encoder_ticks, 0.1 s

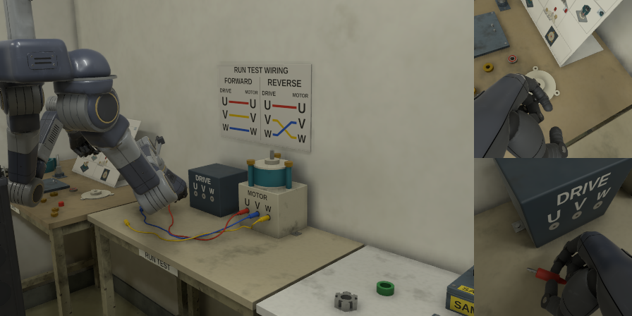R joints -19 40 -47 69 -1 -81 124, 513 140 808, 19 54 -82, 65 -69 -31, 1, tips 18 34 106, 19 56 108, 6 45 62, -10 43 56, -22 42 51. L joints 81 19 -41 126 19 -104 71, 388 398 948, 51 -38 -77, -17 -92 35, 13, tips 17 -27 106, 17 -67 108, 6 -44 74, -10 -40 66, -21 -39 60. Torso joints 571. Base. Camera -358 -1161 1299, 65 72 -22, 74 -68 -3
1836,2498,1515,2830,2039,1131,3456,1,18,34,106,19,56,108,6,45,62,-10,43,56,-22,42,51,2966,2264,1576,3479,2265,867,2851,13,17,-27,106,17,-67,108,6,-44,74,-10,-40,66,-21,-39,60,571,0,0,2048

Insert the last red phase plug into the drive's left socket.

1808,2521,1540,2805,2053,1052,3585,0,19,44,101,21,45,101,6,46,62,-10,44,54,-22,42,51,2965,2266,1577,3479,2267,865,2852,13,17,-27,106,17,-68,108,6,-43,74,-10,-40,66,-21,-39,60,570,0,0,2048
